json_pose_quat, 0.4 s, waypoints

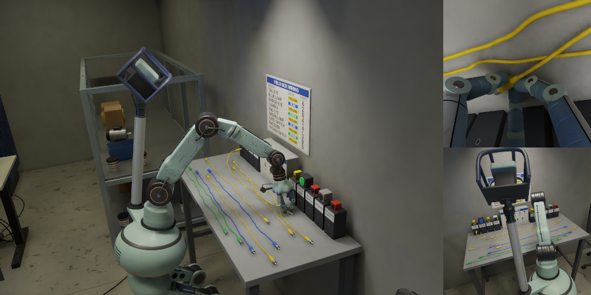R 467 -284 14, 7 -25 -97, 90 43 -5, 5, tips 0 -21 145, 2 3 145, -7 2 147. Base. Camera -449 -1506 937, 41 84 -37, 88 -46 -7
{"arm": {"position": [0.467, -0.284, 0.014], "rotation": [0.095, 0.525, 0.841, -0.088], "gripper": 0.005, "thumb": [0.000, -0.021, 0.145], "index": [0.002, 0.003, 0.145], "middle": [-0.007, 0.002, 0.147]}, "base": [0.000, 0.000, 0.000]}

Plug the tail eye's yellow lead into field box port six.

{"arm": {"position": [0.464, -0.280, 0.045], "rotation": [0.090, 0.522, 0.844, -0.088], "gripper": 0.033, "thumb": [0.000, 0.004, 0.131], "index": [-0.028, -0.016, 0.115], "middle": [0.030, -0.017, 0.113]}}
